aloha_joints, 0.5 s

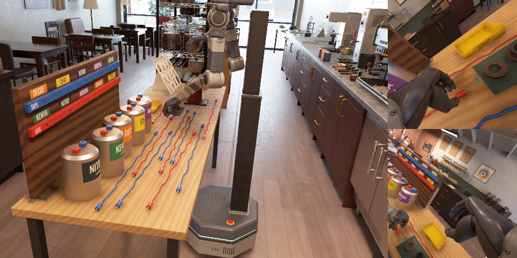R joints 3 -15 64 127 84 -103 -57, 290 -276 398, 37 31 -88, 78 41 47, 26, tips 15 26 124, 21 68 125, 4 67 125, -12 68 122, -28 70 109. L joints 4 3 -62 63 -43 -46 87, 364 -38 38, 7 -9 -99, -100 -2 -7, 21, tips 15 -29 124, 21 -65 126, 4 -65 126, -12 -65 122, -28 -67 109. Torso joints 826. Base. Camera -84 1865 734, 14 -92 -37, -98 -17 4
[0.071, 0.047, -1.082, 1.103, -0.751, -0.804, 1.511, 0.22, 0.015, -0.029, 0.124, 0.021, -0.065, 0.126, 0.004, -0.065, 0.126, -0.012, -0.065, 0.122, -0.028, -0.067, 0.109, 0.052, -0.261, 1.116, 2.224, 1.472, -1.792, -0.995, 0.27, 0.015, 0.026, 0.124, 0.021, 0.068, 0.125, 0.004, 0.067, 0.125, -0.012, 0.068, 0.122, -0.028, 0.070, 0.109, 0.826, 0.000, 0.000, 0.000]

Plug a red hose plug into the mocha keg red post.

[0.028, 0.142, -1.199, 0.962, -0.727, -0.795, 1.699, 0.20, 0.015, -0.031, 0.124, 0.021, -0.062, 0.126, 0.004, -0.063, 0.126, -0.012, -0.063, 0.122, -0.028, -0.065, 0.109, 0.048, -0.255, 1.119, 2.222, 1.467, -1.795, -0.993, 0.27, 0.015, 0.026, 0.124, 0.021, 0.068, 0.125, 0.004, 0.067, 0.125, -0.012, 0.068, 0.122, -0.028, 0.070, 0.109, 0.826, 0.000, 0.000, 0.000]
